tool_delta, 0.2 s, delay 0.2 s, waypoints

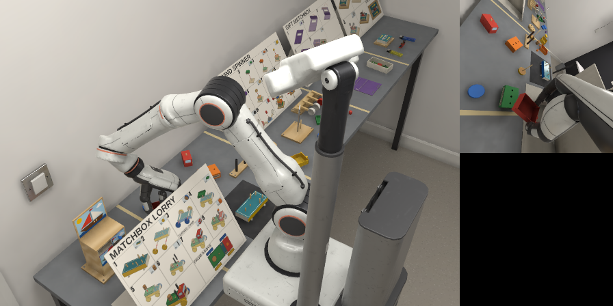R -236 1174 1055, 2 95 -31, 91 11 40, 27, tips 21 34 177, 22 100 178, 9 63 91, -14 61 81, -31 59 74. Base. Camera 1279, -2 66 75, 100 2 0

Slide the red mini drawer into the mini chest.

R478479514495498483484t500507499i500494499m500500500r500500500l501499500 B500500500
